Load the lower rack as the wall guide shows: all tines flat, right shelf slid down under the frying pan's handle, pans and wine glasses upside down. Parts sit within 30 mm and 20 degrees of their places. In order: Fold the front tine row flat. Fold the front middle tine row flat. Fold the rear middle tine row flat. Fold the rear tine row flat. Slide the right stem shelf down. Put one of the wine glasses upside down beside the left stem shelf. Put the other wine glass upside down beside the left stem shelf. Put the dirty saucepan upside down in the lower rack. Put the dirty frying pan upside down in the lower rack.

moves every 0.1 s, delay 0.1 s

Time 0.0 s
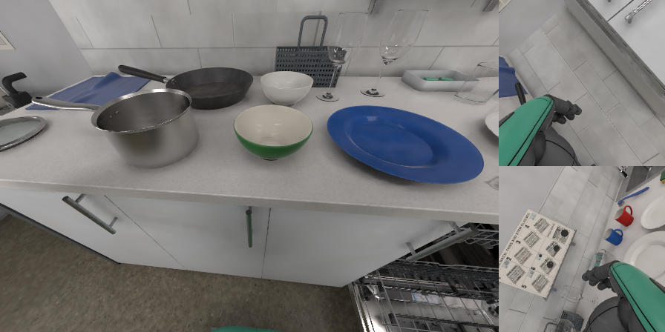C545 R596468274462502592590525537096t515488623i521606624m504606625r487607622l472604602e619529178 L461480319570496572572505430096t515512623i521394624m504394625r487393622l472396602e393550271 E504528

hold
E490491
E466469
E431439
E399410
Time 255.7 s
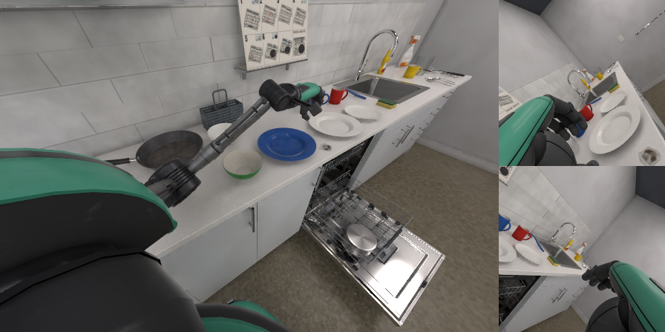C543 R647561324525581553529442576096t515488623i522606624m503606626r487606622l472604602e610574208 L553562388540582542438558446042t515482624i521425625m504425625r488425621l473422609e456577321 E535540

B452536531
B454535529
B457533528
B459531527
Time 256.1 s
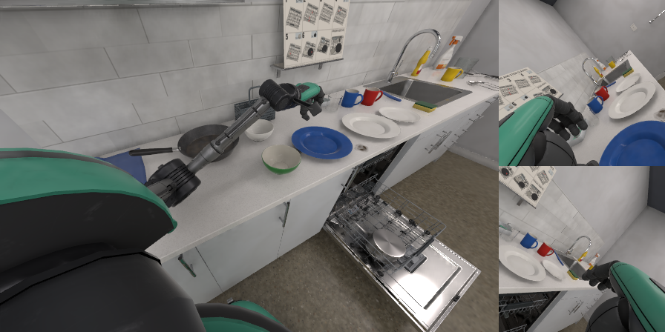C543 R647561324525581553529442576096t515488623i522606624m503606626r487606622l472604602e609574208 L553562388540582542438558446042t515482624i521425625m504425625r488425621l473422609e456577321 E535540

B461529525
B464528523
B467525521
B470523519
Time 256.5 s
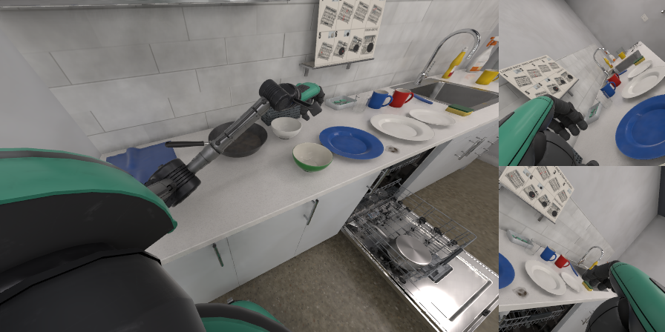C543 R647561324525581553529442576096t515488623i522606624m503606626r487606622l472604602e609574208 L553562388540581542438558446042t515482624i521425625m504425625r488425621l473422609e455577321 E535540

B474520517
B478518515
B481514512
B485512509
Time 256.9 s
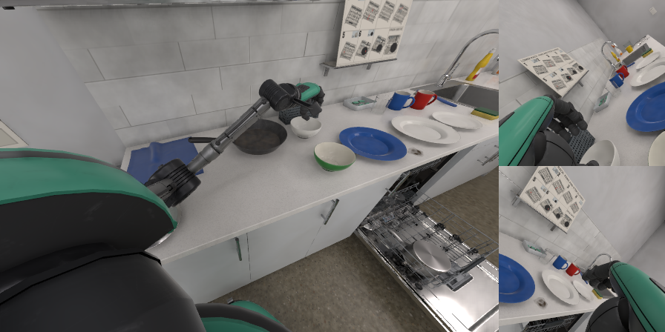C543 R647561324525581553529442576096t515488623i522606624m503606626r487606622l472604602e608574208 L553562388540581542439558446042t515482624i521425625m504425625r488425621l473422609e454577321 E535540

B489508507
B493505505
hold
hold
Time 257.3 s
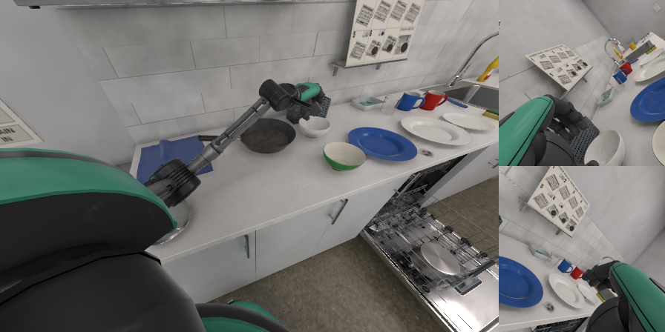C543 R647561324525581553529442576096t515488623i522606624m503606626r487606622l472604602e607574208 L553562388540581542439558446042t515482624i521425625m504425625r488425621l473422609e453577320 E535540

hold
hold
hold
hold
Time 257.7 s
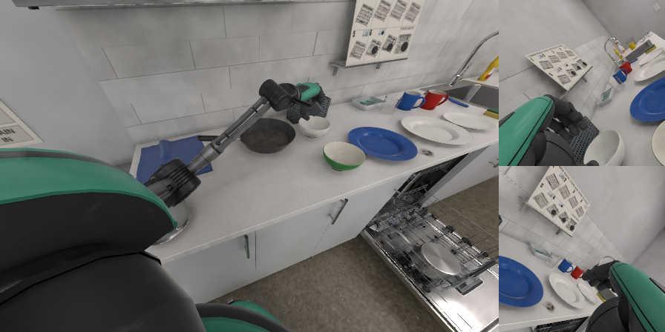C543 R647561324525581553529442576096t515488623i522606624m503606626r487606622l472604602e606574208 L553562388540582542438558446042t515482624i521425625m504425625r488425621l473422609e452577320 E535540

hold
hold
hold
hold
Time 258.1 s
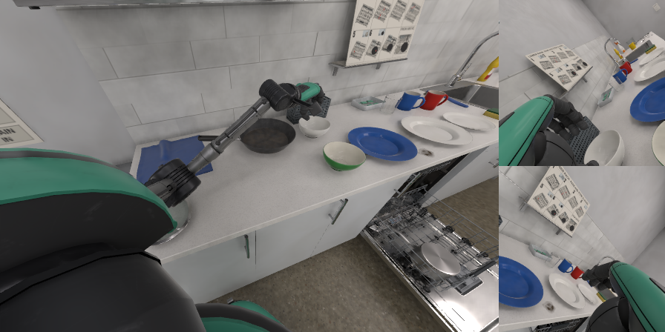C543 R647561324525581553529442576096t515488623i522606624m503606626r487606622l472604602e606574208 L553562388540582542438558446042t515482624i521425625m504425625r488425621l473422609e452577320 E535540

hold
hold
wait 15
L480507506502512510500t500503500i500497500m500497500r500497500l500497500
L460514512505524519500
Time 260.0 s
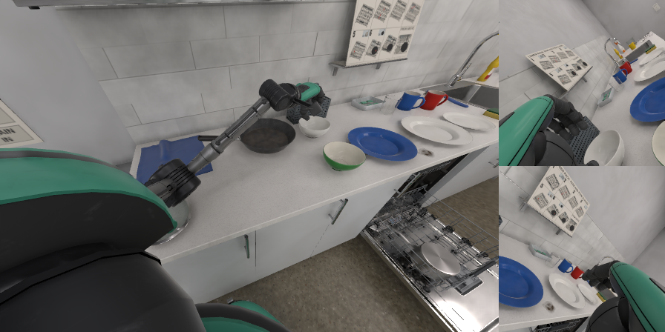C543 R647561324525581553529442576096t515488623i522606624m503606626r487606622l472604602e606574208 L553562388540582542438558446042t515482624i521425625m504425625r488425621l473422609e452577320 E535540

L446515518506530523500t500502500r500497500
L446516517505530524500
L448515516505531524500
L450516515505531524500
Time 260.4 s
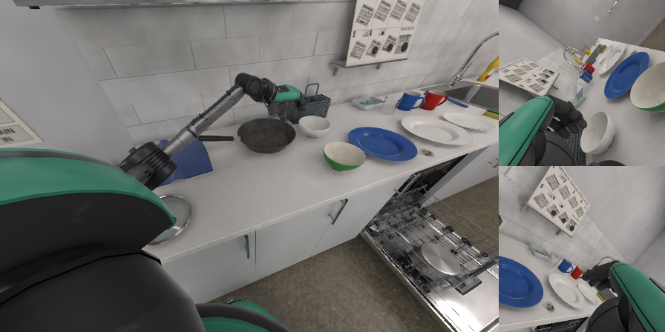C543 R647561324525581553529442576096t515488623i522606624m503606626r487606622l472604602e607574208 L535569393528589536410538477047t515485624i521422625m504422625r488421621l473419609e438565324 E535540

L450515515506531524500
L448516514506531524500
L448516514505531524500
L448517514505531525500
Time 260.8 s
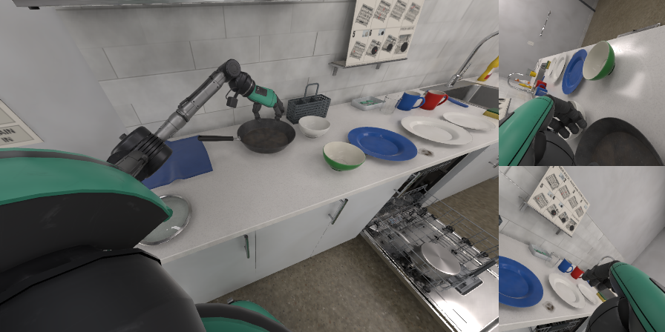C543 R647561324525581553529442576096t515488623i522606624m503606626r487606622l472604602e606574208 L513576399513593535402505521047t515485624i521422625m504422625r488421621l473419609e437557327 E535540

L449517514506531525500
L449517514506531525500
L448517514506530525500
L448518513506530525500
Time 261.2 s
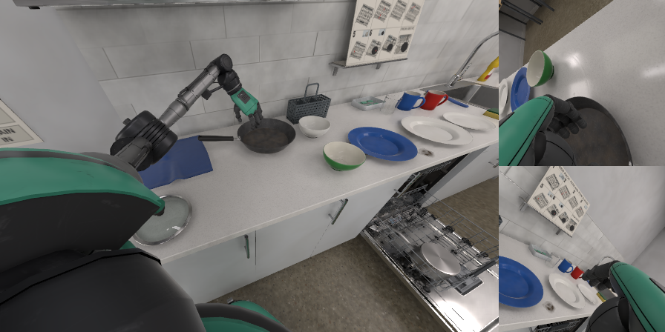C543 R647561324525581553529442576096t515488623i522606624m503606626r487606622l472604602e606574208 L492583405498591541424472558047t515485624i521422625m504422625r488421621l473419609e442550331 E535540

L447518513506530525500
L450516513505528524500
L467510508503519516500
L487504503
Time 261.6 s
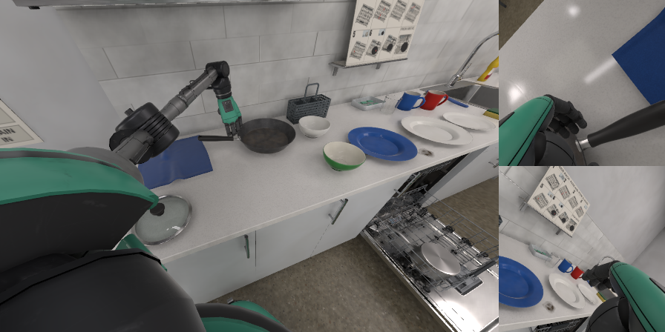C543 R647561324525581553529442576096t515488623i522606624m503606626r487606622l472604602e607574208 L471590411487585552466447578047t515485624i521422625m504422625r488421621l473419609e443546332 E535540

L498500500
hold
hold
hold
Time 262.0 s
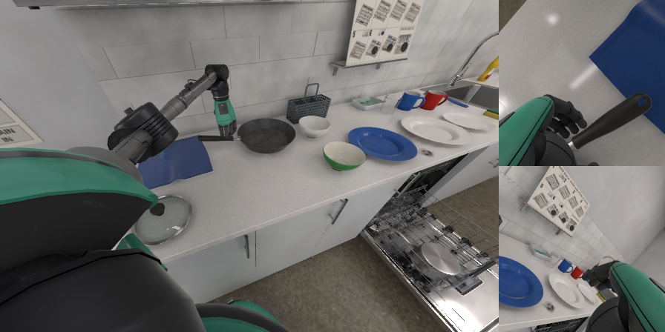C543 R647561324525581553529442576096t515488623i522606624m503606626r487606622l472604602e606574208 L468591412486583553475445580047t515485624i521422625m504422625r488421621l473419609e443546331 E535540

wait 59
R500497500 L500497500
R500490499e498493501 L500490500501500500500e504497499
R499482499e496485501 L500483500e508492497
R499478499e495480501 L500480499e510487497
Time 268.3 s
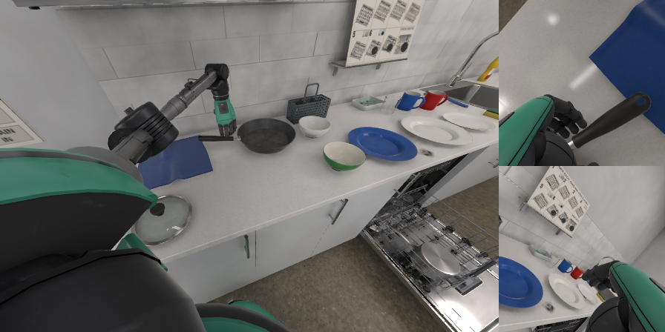C543 R647560324525581553529442576096t515488623i522606624m503606626r487606622l472604602e606574208 L468590412486583554475445579047t515485624i521422625m504422625r488421621l473419609e443547331 E535540

R500486499e496484501 L499485499e511489498
R501495500e497493501 Le509496499
Re498500501 L500500500
L501502500500500501500
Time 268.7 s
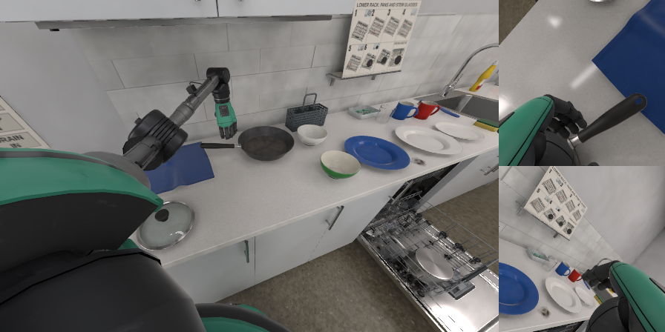C542 R648561326525581553529442576096t515488623i522606624m503606626r487606622l472604602e606576211 L469591414486583554475444579047t515485624i521422625m504422625r488421621l473419609e448550332 E535540

hold
L500499500
hold
hold
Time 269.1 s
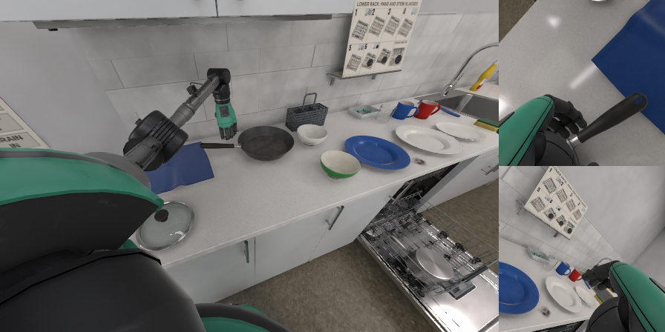C542 R648562326525581553529442576096t515488623i522606624m503606626r487606622l472604602e606576211 L469592414485583554475444579047t515485624i521422625m504422625r488421621l473419609e448550332 E535540

hold
hold
hold
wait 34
L501516495500498500500
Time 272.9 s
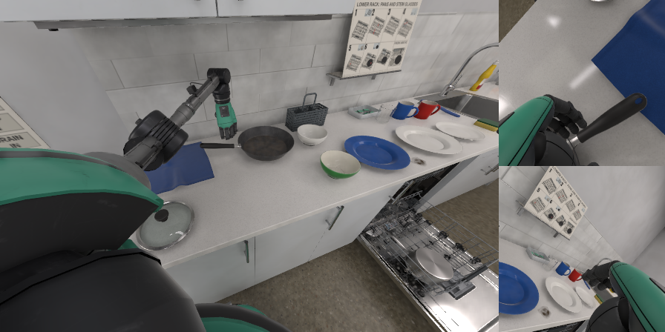C542 R648562326525581553529442576096t515488623i522606624m503606626r487606622l472604602e606576211 L469591414485583554475444579047t515485624i521422625m504422625r488421621l473419609e448550332 E535540

L502532491500496500500
L501540491499496500500
L500537496500497499500
L498533505500498499500
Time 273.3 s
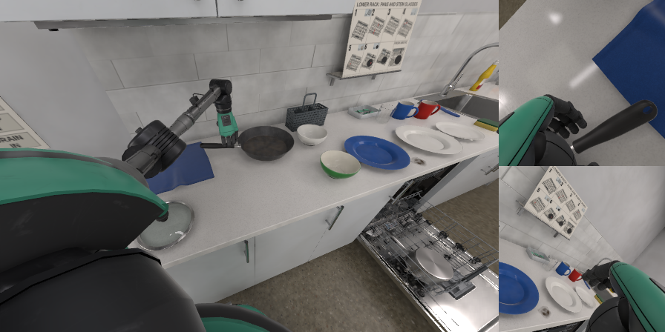C542 R648562326525581553529442576096t515488623i522606624m503606626r487606622l472604602e606576211 L469602411483583553472444578047t515485624i521422625m504422625r488421621l473419609e446556330 E535540

L496528512
L496521513
L497517511
L498512509
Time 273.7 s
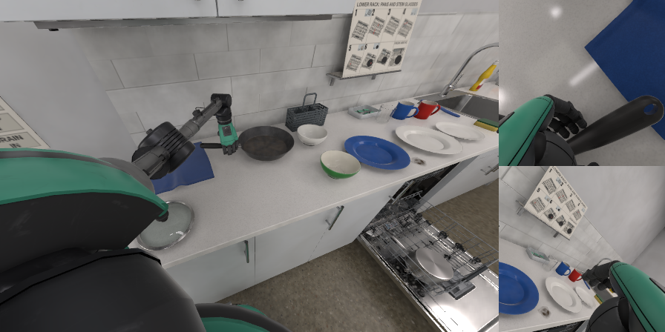C542 R648562326525581553529442576096t515488623i522606624m503606626r487606622l472604602e606576211 L468614415483583552470445578047t515485624i521422625m504422625r488421621l473419609e452556331 E535540

L498507505e539468505
Le527475503
hold
L499500500500500501500
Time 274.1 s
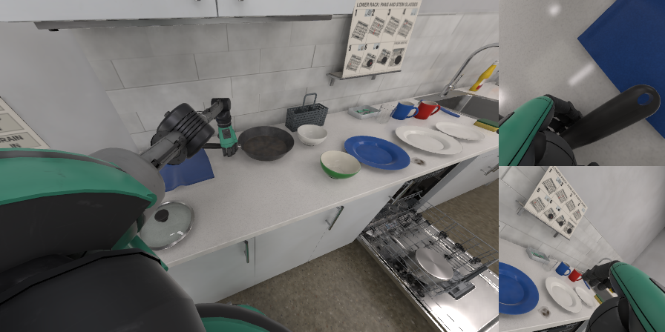C542 R648562326525581553529442576096t515488623i522606624m503606626r487606622l472604602e606576211 L467618417483583553470445578047t515485624i521422625m504422625r488421621l473419609e465546333 E535540

hold
L499500500
hold
hold
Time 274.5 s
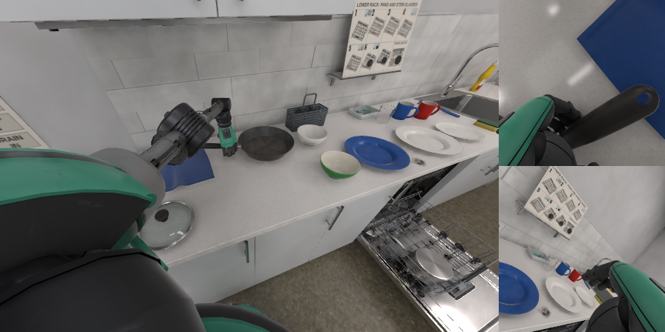C542 R648562326525581553529442576096t515488623i522606624m503606626r487606622l472604602e606576211 L467618417482583553471445578047t515485624i521422625m504422625r488421621l473419609e465547332 E535540

hold
hold
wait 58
L500502504503500500500e483519498
L500502503506500501500e464537495
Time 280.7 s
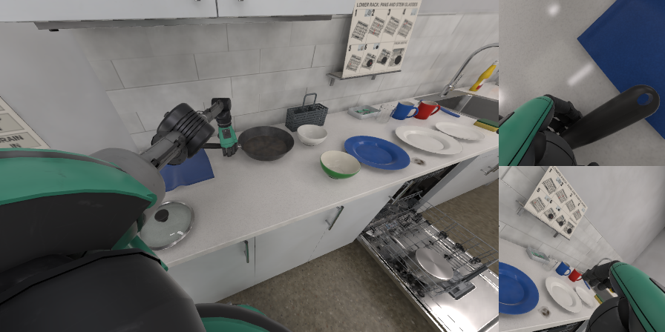C542 R648562326525581553529442576096t515488623i522606624m503606626r487606622l472604602e606576211 L467618417482583553471444578047t515485624i521422625m504422625r488421621l473419609e464547333 E535540

L498502501507500502500
L499501500507500502500
L500501500
hold
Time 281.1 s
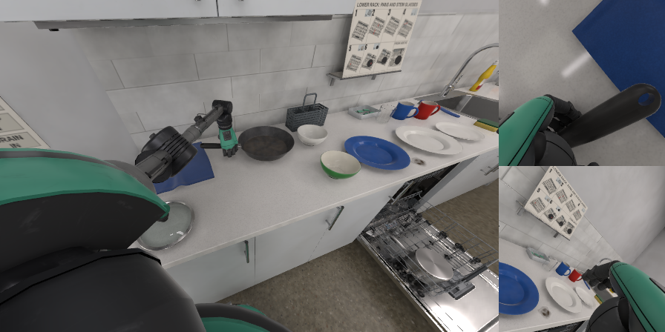C542 R648562326525581553529442576096t515488623i522606624m503606626r487606622l472604602e606576211 L467618418480577560472437572047t515485624i521422625m504422625r488421621l473419609e453559330 E535540

hold
hold
Lt500497500r500504500l500505500
Lt502483500r498507502l499513501
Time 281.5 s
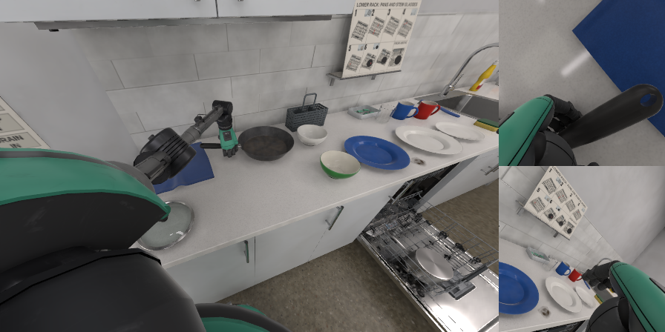C542 R648562326525581553529442576096t515488623i522606624m503606626r487606622l472604602e606576211 L467618418480577560472437572047t515485624i521422625m504422625r488421621l473419609e451560330 E535540

Lt502482500i500504500m500504500r499513497l499513500
Lt502481499i501506501m499507502r499513497l500513499
Lt502481497r501513496l501512498
L500500500t502485497r501512495l501512498
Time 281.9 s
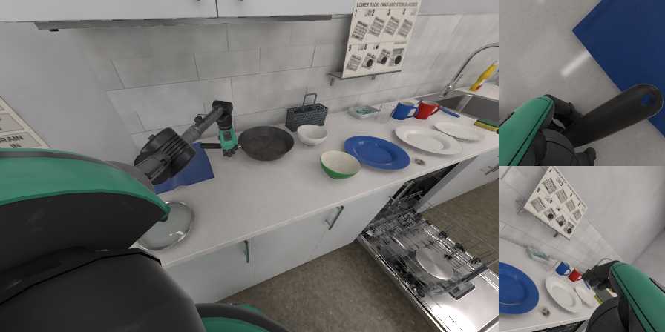C542 R648562326525581553529442576096t515488623i522606624m503606626r487606622l472604602e606576211 L467618418480577560472437572022t517464624i522426626m504427626r486436619l472435609e451560330 E535540

Lt502489497m500501500r502512495l502512497
Lt502485495r502511494l502511497
Lt502478491r502511493l502511497
L500499501501499499500t502476489r501510493l502511497
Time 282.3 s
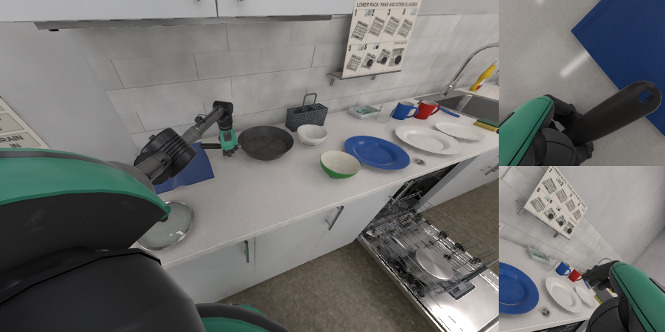C542 R648562326525581553529442576096t515488623i522606624m503606626r487606622l472604602e606576211 L467619418480577560473436572011t518455622i522428626m503429627r489451612l472440608e452560330 E535540

Lt501476488r501510492
Lt500482490r501509492
L499498499t498493496r502509491
L499498488496494497500t494519508m500501500r501508491
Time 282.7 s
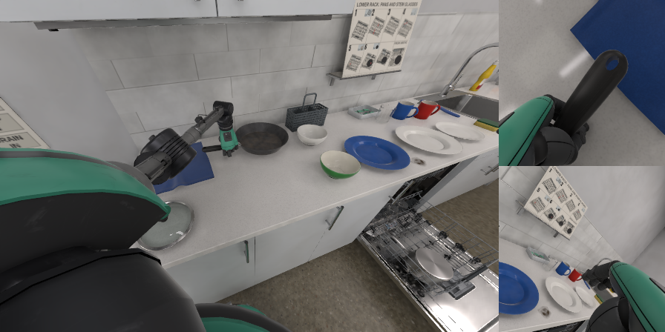C542 R648562326525581553529442576096t515488623i522606624m503606626r487606622l472604602e606576211 L467619418480577561474436572000t519436613i522428626m503429627r490463603l472445607e451560329 E535540

L500498472491489496500t494528511r501508491l503506498
L500499462488485495500t495531510r500507490l503506497
L500499459488485495500t499510503r499506491l503505497
L501499460488485495500t501493498r499503493l503505497
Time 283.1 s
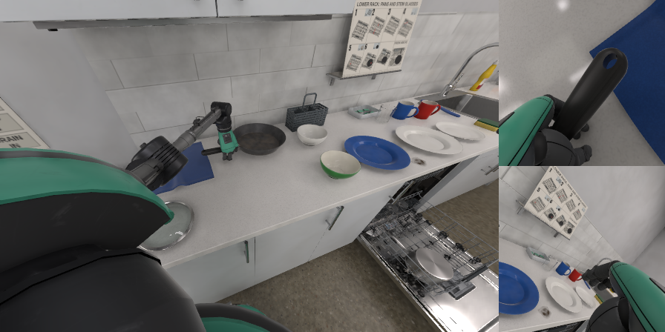C542 R648562326525581553529442576096t515488623i522606624m503606626r487606622l472604602e606576211 L467619407476584548460446574020t513465625i522428626m503430626r491471593l474452604e446564327 E535540

L503499462489485494500t502486496r500499496l504504497
L506500464490483494500r501495500l504504497
L509500466492482494500t501495498r501494501l504505497e479512487
L511500468494482494500r501494501l504505497e480512486
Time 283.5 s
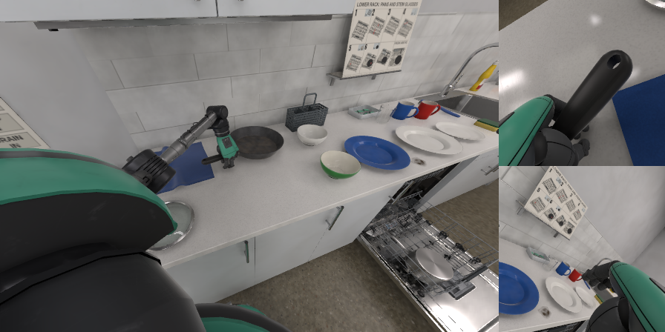C542 R648562326525581553529442576096t515488623i522606624m503606626r487606622l472604602e606576211 L469620391473592530440460570008t515452621i522428626m503430626r491469589l476456602e437570322 E535540

L512499469495482494500r500495501l504505496
L514499470496481494500t501498500r500498500l505504496
L514499471496481494500t502497500r499502499l505505496
L516499474497481493500t503495500r499506497l505505496
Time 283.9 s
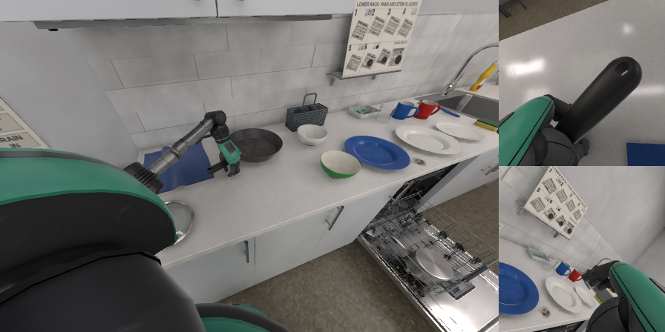C542 R648562326525581553529442576096t515488623i522606624m503606626r487606622l472604602e606576211 L474620379474595517422469554008t515452621i522428626m503430626r491464591l477458600e430575316 E535540

L518499477497480493500t503494499r499506499
L520499479498480493500t503494498r499506499
L521499481499480492500r499505498
L522499483499480492500
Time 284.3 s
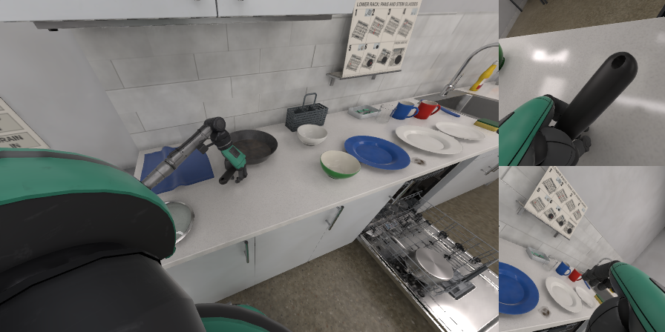C542 R648562326525581553529442576096t515488623i522606624m503606626r487606622l472604602e606576211 L482621369479598506408478534005t518449621i522428626m503430626r490472590l478459600e426580310 E535540

L522499484499481493500
L523499486500481493500t499503501r501495501
L523499488501481493500t498506501l504504496
L524499491501480492500t497508501
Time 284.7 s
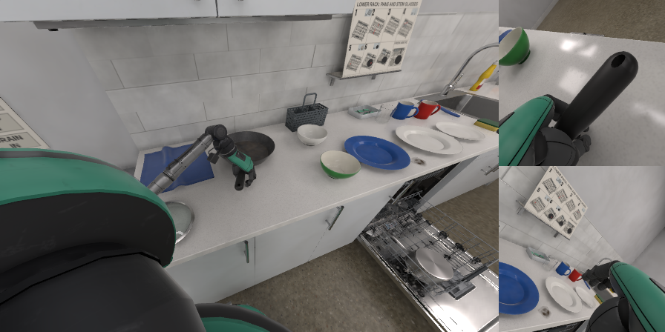C542 R648562326525581553529442576096t515488623i522606624m503606626r487606622l472604602e606576211 L491621363488599499401488509006t518450621i522428626m503430626r490471588l479460599e425586304 E535540

L525498493501480493500l505504496
L526499495501481493500t498500499l505504496
L526499496502481493500t500494498l505504495
L526499499503481493500
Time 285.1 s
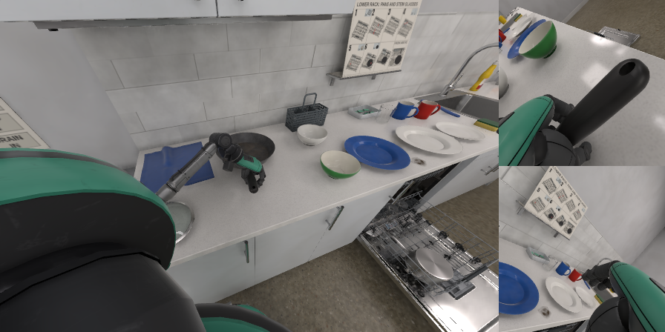C542 R648562326525581553529442576096t515488623i522606624m503606626r487606622l472604602e606576211 L502621360498600497402497483013t515457621i522428626m503430626r490469589l480461598e427591298 E535540

L525498501504481494500
L525499504504481494500
L525499506504481494500
L524498509505480494500
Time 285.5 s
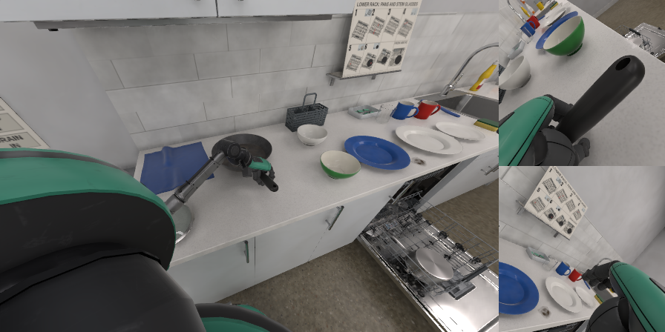C542 R648562326525581553529442576096t515488623i522606624m503606626r487606622l472604602e606576211 L513622361507600499409506458008t516453620i522428626m503430626r491469589l480462597e432596293 E535540

L524498510505480494500
L524498512506481495500
L524498513506481495500
L522498516506480496500
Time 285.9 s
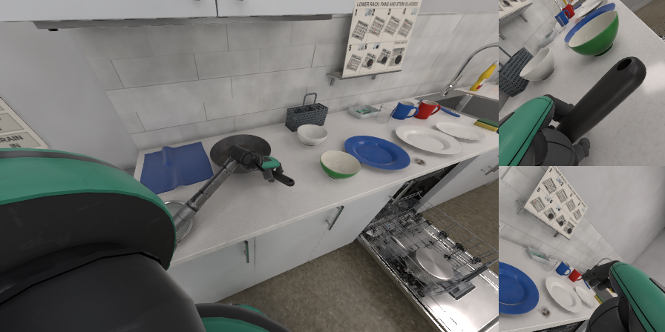C542 R648562326525581553529442576096t515488623i522606624m503606626r487606622l472604602e606576211 L523621366515599506424516437008t516453620i522428626m503430626r491469589l480462597e440600290 E535540

L521498518506480496500
L520498521507480497500
L519497522508481497500
L518497522507481497500e527501500
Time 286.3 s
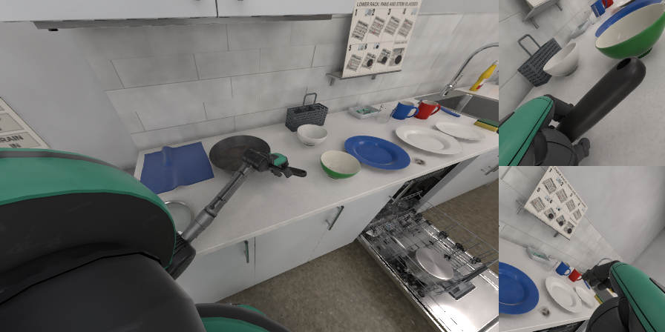C542 R648562326525581553529442576096t515488623i522606624m503606626r487606622l472604602e606576211 L531621374519597517445525420008t516452620i522428626m503430626r491469589l480462597e451603287 E535540

L517495522507481496500e522498506
L515490520507483494500e516497507
L512484516506486491500e510497506
L508477510505489488500e500497506
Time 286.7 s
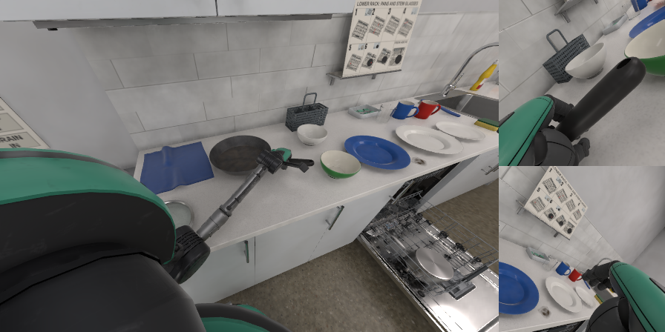C542 R648562326525581553529442576096t515488623i522606624m503606626r487606622l472604602e606576211 L538619384522593529467535412008t516452620i522428626m503430626r491469589l480462596e460602289 E535540

L504470507505491486500e492497507
L501467505506493484500e493499502
L500468505506493483500t500498501e499502494
L499470505506493483500t500497501l505503496e502503492
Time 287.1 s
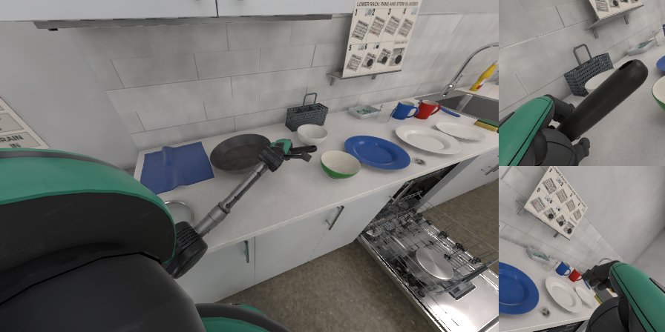C542 R648562326525581553529442576096t515488623i522606624m503606626r487606622l472604602e606576211 L540608387539584538486546412008t516452620i522428626m503430626r491469589l480463596e458602291 E535540

L498470505506492484500t501496501l506504495e501503494
L496472505506492484500t501495499l506504494e501502496
L496473506507491484500t501494498l507504494e503502495
L495473506507491484500t501495497e506502494
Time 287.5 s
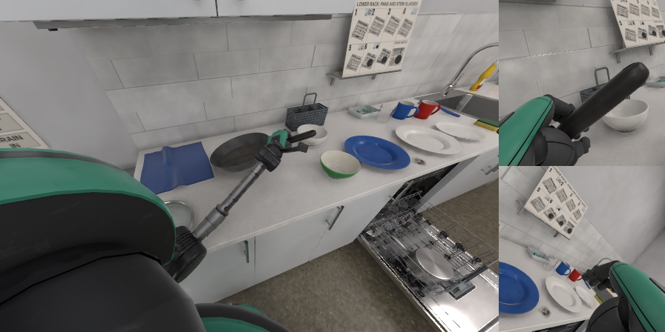C542 R648562326525581553529442576096t515488623i522606624m503606626r487606622l472604602e606576211 L539596390553569549506554416005t516450622i522428626m503430626r491469589l480464594e457603289 E535540

L495474506507490485500e509502494
L494474506506490485500e512502494
L494475507506489485500e514501494
L492475507507489485500e516501494
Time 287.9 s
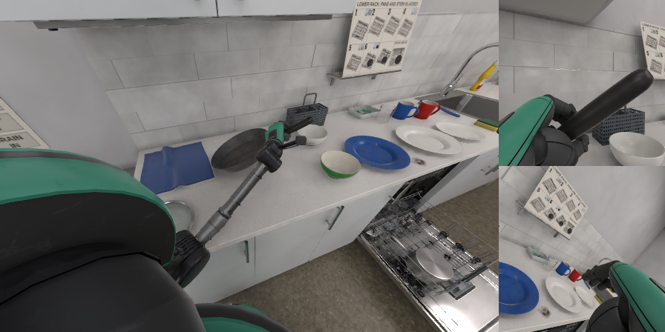C542 R648562326525581553529442576096t515488623i522606624m503606626r487606622l472604602e606576211 L538585394560551562529558424003t517448620i522428626m503430626r491469589l481465594e460603286 E535540

L492476507507489485500e516500495
L492477507506488485500e515499498
L491477507506488485500e513497502
L490478507506488486500t499506502l507502495e510496506
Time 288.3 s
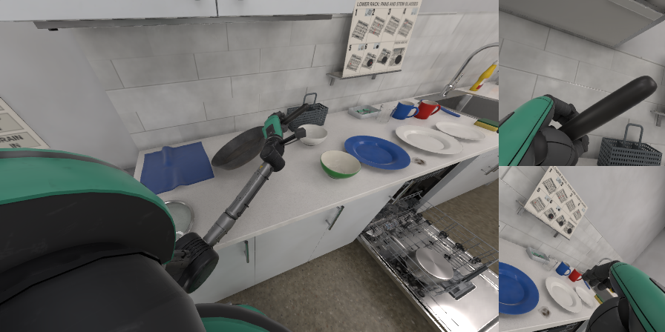C542 R648562326525581553529442576096t515488623i522606624m503606626r487606622l472604602e606576211 L534575397559531575552556436003t517447620i522428626m503430626r491469589l481466593e465603285 E535540

L490479507506487486500t498509503l507503495e508495510
L490479507507487486500t498511503l507503494e506493514
L490479507506488486500l507503494e505492516
L493484505504491491500t501499500l508502494e504493512
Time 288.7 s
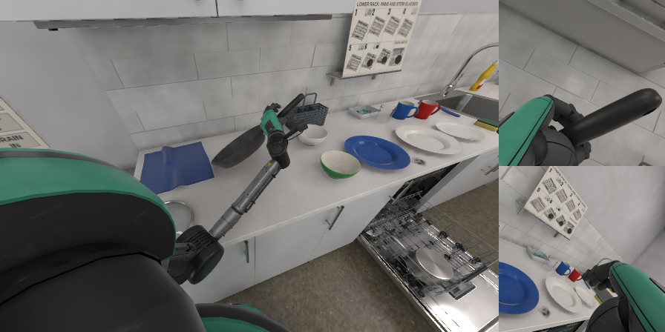C542 R648562326525581553529442576096t515488623i522606624m503606626r487606622l472604602e606576211 L530566401550512586572550452014t514458623i522428626m503430626r491469588l482467591e468602288 E535540

Lt502490497l508502494
hold
L499499499499500499500l508502494
Lt501495499l508503493
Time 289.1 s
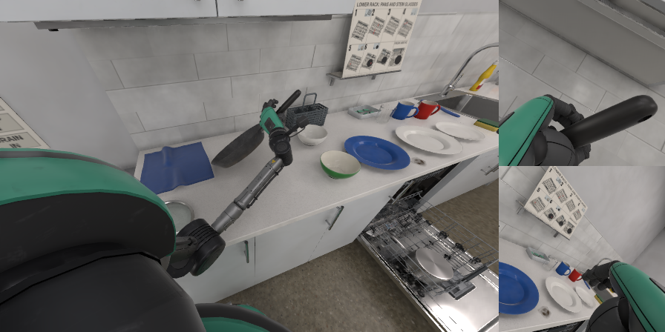C542 R648562326525581553529442576096t515488623i522606624m503606626r487606622l472604602e606576211 L528563402545507589577548457011t515455622i522428626m503430626r491469588l482468590e469600292 E535540

hold
L500500500t499504502i499502500m501501499r500500496l505500496
Lt498517502i500506501m500509500r501504490l505502494
Lt498518501i500514497m501513495r501504490l506505491
Lt499518500i501514496m501513494r500503490l506505491
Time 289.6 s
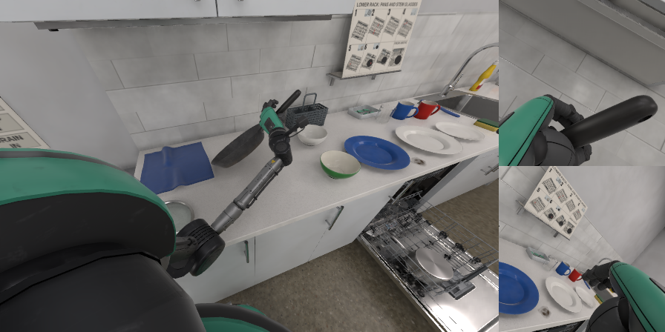C542 R648562326525581553529442576096t515488623i522606624m503606626r487606622l472604602e606576211 L528563402546507589577547457015t513462624i522430626m504433626r491470583l482468587e469600292 E535540

Lt499522500i500514496m501513494r500502492l504504491
Lt500523499i499513495m500512493r500501493l503504491
Lt501518499i498512494m500511492r499499495l502502493
L499500500t501512499i498512494m500511492r499498496l501499497
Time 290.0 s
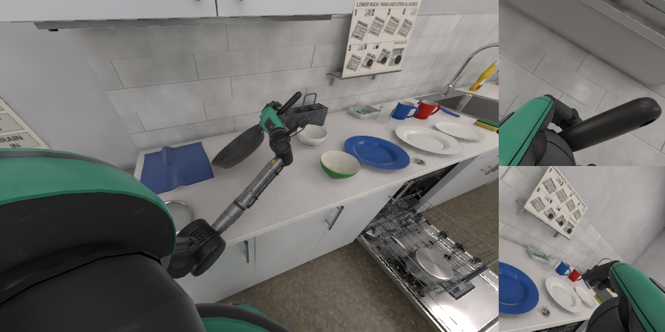C542 R648562326525581553529442576096t515488623i522606624m503606626r487606622l472604602e606576211 L528563402546507589577546457024t512489624i522449622m505451619r492474573l483475578e469600292 E535540

Lt500501499i499511493m501510491r499498497l500497500
Li499508494m500509491r499498496l500495502
L499499500m500509490r499498496l501497499
Li499503496m500508490r499499495l502499497
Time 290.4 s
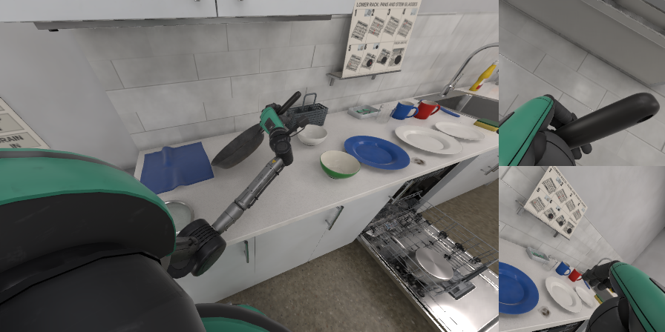C542 R648562326525581553529442576096t515488623i522606624m503606626r487606622l472604602e606576211 L528563402545507589578546457018t513497623i520463613m505464607r491472570l481473575e469600292 E535540

Li500502496m500507489r500499495l503500495
Lt499502500i500500498m500503494r500498497l502498497
Lt497505500i500501497m500500495r500498497l502499496
Lt499489501i500502496m500501494r499497498l503499495
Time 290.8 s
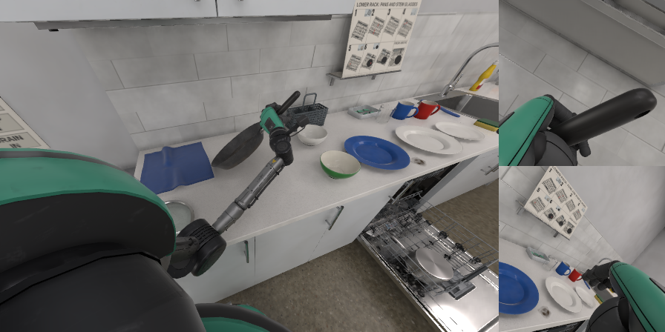C542 R648562326525581553529442576096t515488623i522606624m503606626r487606622l472604602e606576211 L528563402545507589578546457012t512497622i519466608m505473594r491470565l482472571e469600292 E535540

Lt500488501i500503495m500501494r499497497l503500494
Lt501490501i500502496m500501494l503500494
Li500502496m500500495r499497498l502500494
Li500501496m500499496l502499495
